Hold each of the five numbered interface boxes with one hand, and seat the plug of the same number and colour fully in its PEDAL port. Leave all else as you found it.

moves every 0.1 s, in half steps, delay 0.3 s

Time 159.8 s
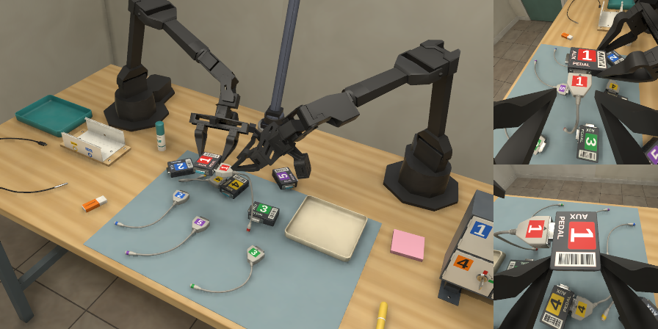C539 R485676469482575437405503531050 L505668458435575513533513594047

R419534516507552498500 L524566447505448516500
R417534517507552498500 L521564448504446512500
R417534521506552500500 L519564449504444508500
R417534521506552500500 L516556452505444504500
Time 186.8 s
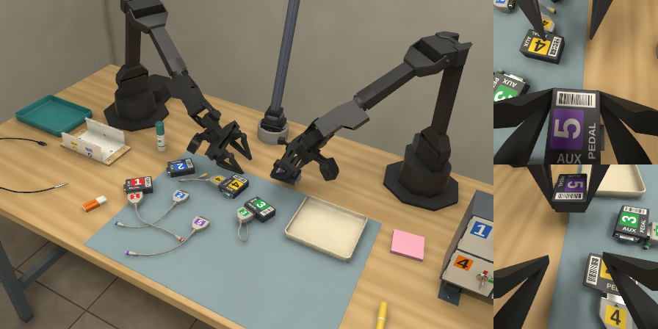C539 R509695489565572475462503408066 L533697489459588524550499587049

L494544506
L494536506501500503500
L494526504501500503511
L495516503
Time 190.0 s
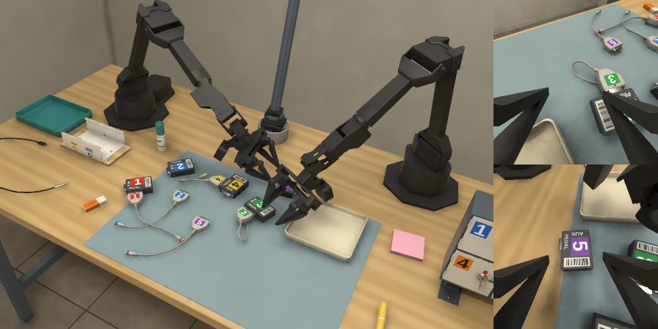C539 R528695482565572476462503408066 L522696448436570468462507592066

L475492479
L482490490502490501500
hold
hold
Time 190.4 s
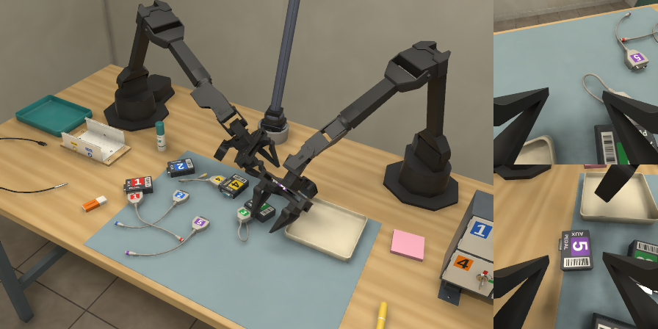C539 R528695482565572476462503407066 L516696441446572457442505581066

R510506495499502497500
R513528492
R514540490
R514540488497502497500
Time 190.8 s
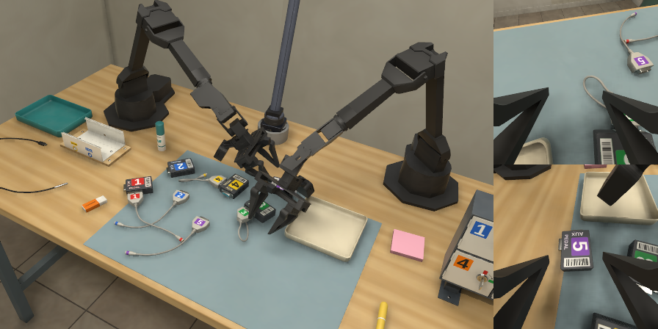C539 R528695482565572476462503408066 L515696440448573456439504579066

R514528488
R514516490497504495460
R513504492497502495460
R510494495497502497460
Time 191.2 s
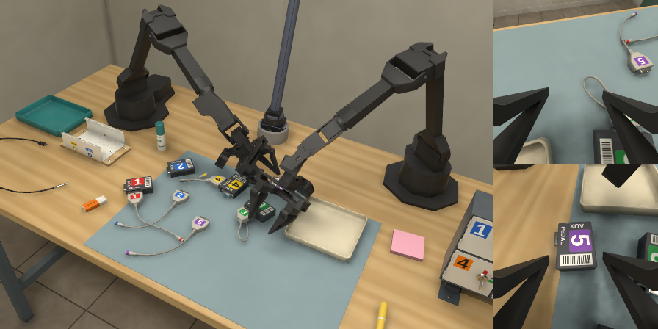C539 R529702482565572476462503408066 L515696440448573456439504579066

R508490494497500497460
R508488494497500497460
R508488494499500497490
R508488496499500497490
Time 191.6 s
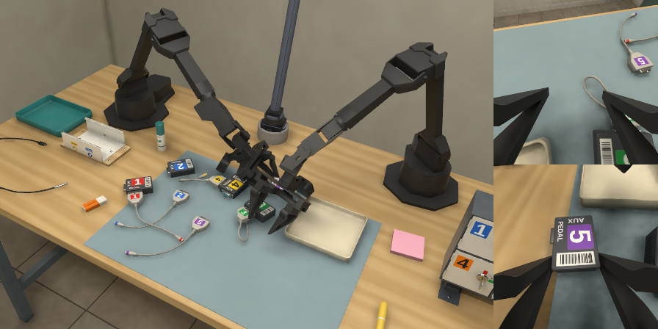C539 R530705481565572475461503408049 L515696440448573456439504579066

R508488496499500497490
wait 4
R508444496496500494500 L486464498504494514500
R507406498492498491500 L480444496511488525500
R504376506490496491500 L478438495521482532500
R503356511484494492500 L477436494526476536500
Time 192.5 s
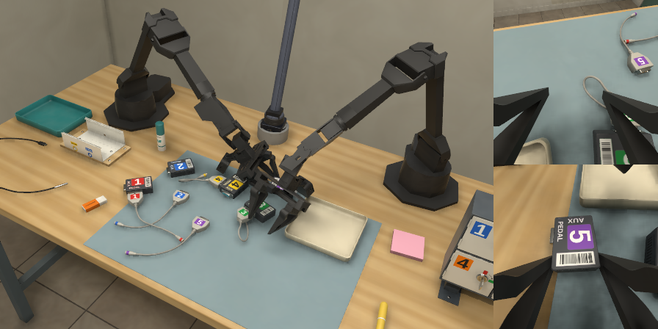C539 R530705481565572475461504408049 L515696440448573456439504579066

R497364522474488496500 L477434493529474539500
R494386536466480501500 L477434493531472540500
R491406546459474503500 L477436493531472540500
R491416547454472504500 L476436490531472540500
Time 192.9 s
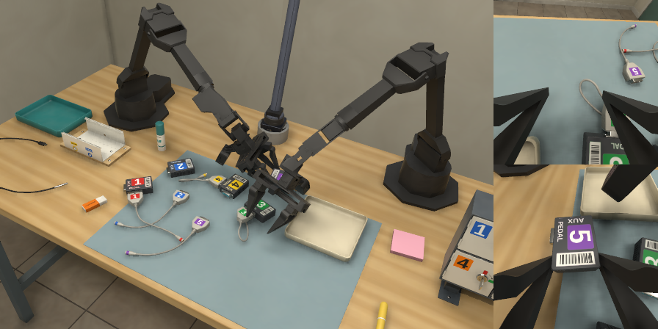C539 R529696482565572475462502408049 L514695440445573459432489572066

R489418547453472503500 L476436490531472540500
R486416544453472503500 L476436490531472540500
R483412539453472503500 L475444492532472538500
R481408532453472503500 L477454493532470536500
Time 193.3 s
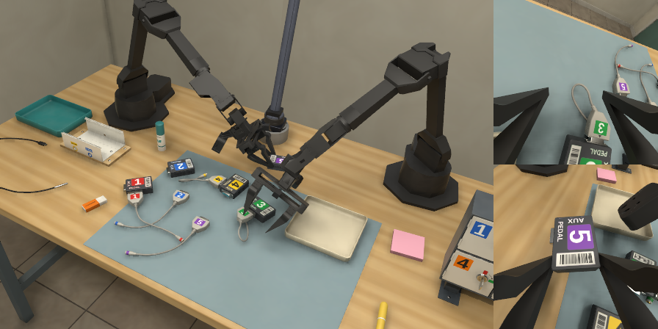C539 R527689489565571471475484404049 L512693440440571464425466557066

R480406523454470504500 L478466491533470534500
R478404516456470507500 L480478491534470532500
R480402510456470507500 L480484491534472530500
R480400508456470507500 L482488492535472528500
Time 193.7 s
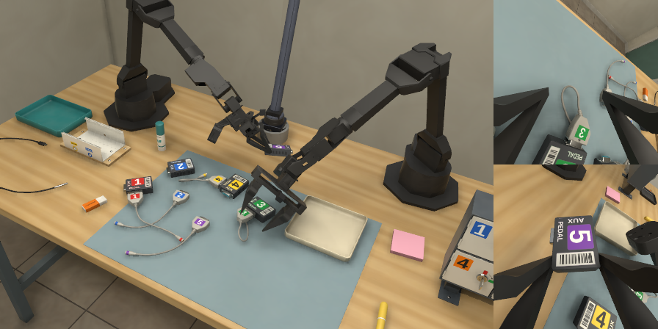C539 R524683495565568467492462408049 L510691440435568467424446536066

R486390504456468507500 L483486494535472528500
R488384498454468504500 L485482495536472531500
R485380493454470504500 L485482495536470531500
R482376490454470504500 L489488496537472529500
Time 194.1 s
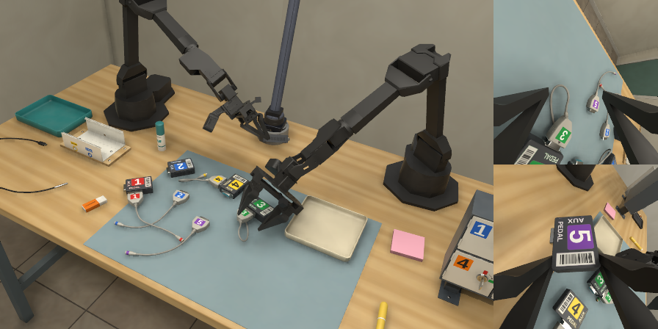C539 R522675497566566464511444418049 L508691439431565468429431513066

R478376491454470506500 L489488496535470528500
R477376494454470506500 L490486492533470528500
R477376494454470506500 L488484492533470528500
R478378497456472507500 L485482493534470530500
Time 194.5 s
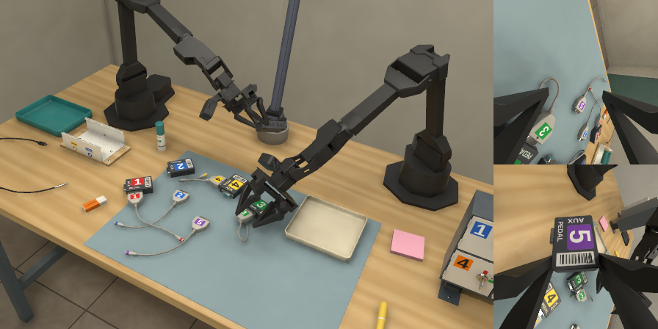C539 R519665497568563463529431434049 L506689439426561470440421488066

R478382497455472508500 L483480494534470530500
R477384499455472508500 L481476494534470532500
R477386499455472508500 L479474493534470532500
R475390498456474507500 L477470494534472532500
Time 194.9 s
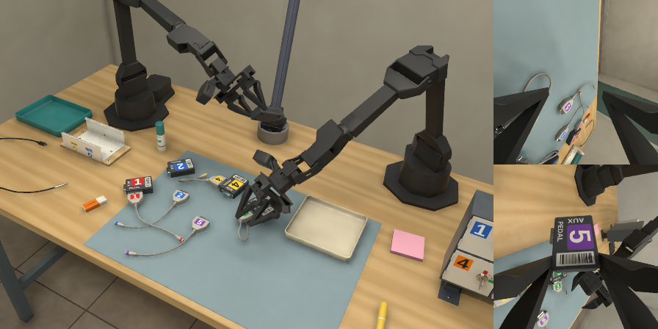C539 R516654496569562462545422456049 L504688438423556469455418465066

R479400499463478503500 L477470494534472532500
R481412500470484501500 L477470493533472534500
R487426502480490498500 L479472493531472533500
L481474494531472533500
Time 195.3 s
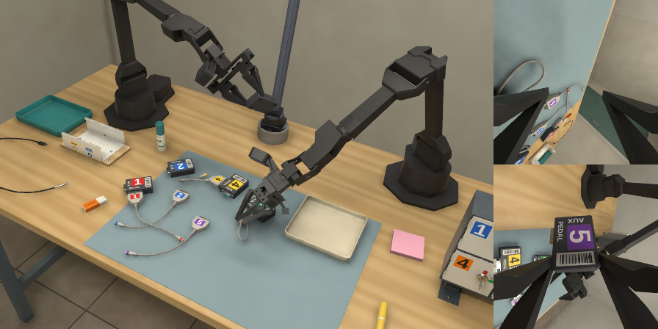C539 R514644496570560462557420480049 L502686437421551466474422443066

L481476494532472531500
R492448504 L481476494534472532500
L481476494534472532500
L481476494533472534500
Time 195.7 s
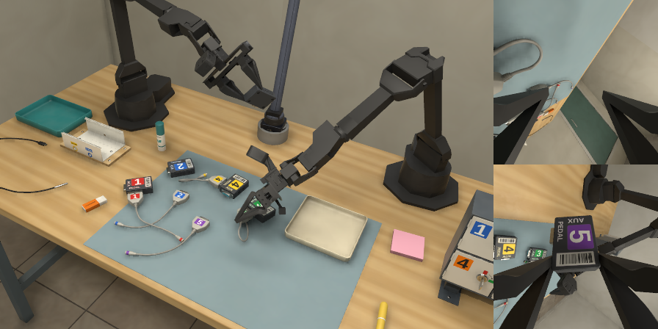C539 R513640495571560462560421489049 L501685436419545462496431427066

L481476494531472533500
L481478494531472533500
L483478494531472533500
L483478494531472533500
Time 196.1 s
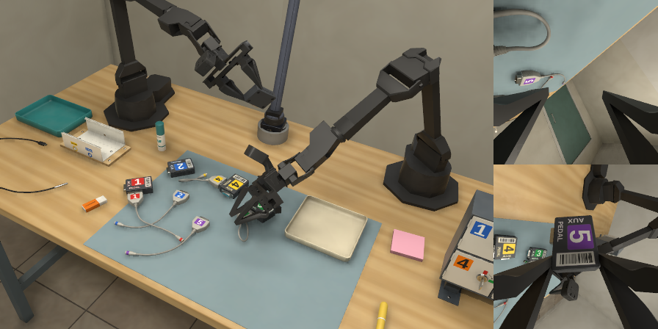C539 R513640495571560462561421489049 L499684435419540458518448417066

L485478495531472533500
L485478495531472533500
L485478495533470534500
L485478493531470533500
